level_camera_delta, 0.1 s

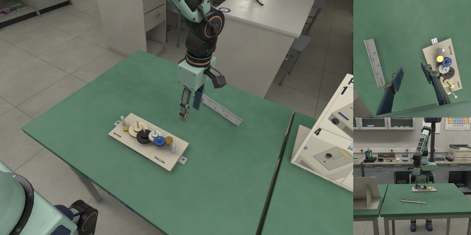R 69 461 440, 0 100 -1, -61 0 -79, 60. Base. Camera 564, 4 75 66, 100 -5 0

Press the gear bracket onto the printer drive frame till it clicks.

R539509536501505499500
